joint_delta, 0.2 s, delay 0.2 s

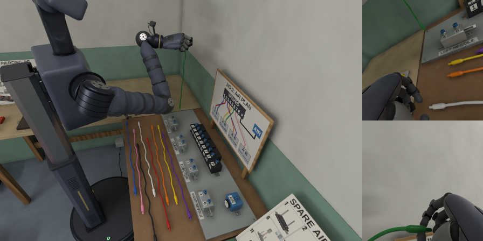R joints 60 -4 -43 110 -47 -115 66, 576 -82 527, 79 -14 -60, 33 -72 61, 1, tips 18 34 107, 20 55 108, 6 45 62, -10 44 55, -22 42 50. L joints -21 20 -37 137 -26 -78 46, 318 118 76, 7 -1 -100, -99 -8 -7, 11, tips 18 -29 107, 17 -65 108, 7 -44 74, -10 -40 66, -21 -39 60. Torso joints 784. Base. Camera -30 -820 843, 48 61 -63, 81 -59 4

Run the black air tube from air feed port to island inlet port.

R500500500500500500500499t501509495i501490494r500499501l501500500 Lt500500499i500500500m500500499r500500500l500500500 B500500500
